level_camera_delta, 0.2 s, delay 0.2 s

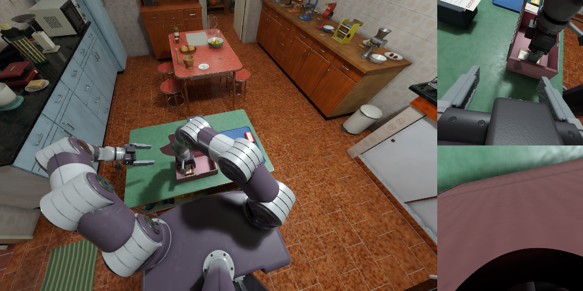R -185 816 374, -1 100 -1, 97 1 25, 70. L -365 681 382, 76 57 31, 39 -1 -92, 94. Base. Camera 851, 0 84 54, 100 0 0

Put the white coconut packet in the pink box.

R518433500500492500523 L500500500 B500500500
